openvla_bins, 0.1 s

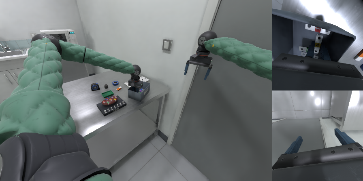R 385 -100 677, 0 83 55, -77 -35 53, 110. L -2 20 890, 3 80 59, -89 -25 38, 19. Camera 528, 0 -83 -55

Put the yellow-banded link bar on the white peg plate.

128 128 128 128 128 128 255 128 128 128 128 128 128 1
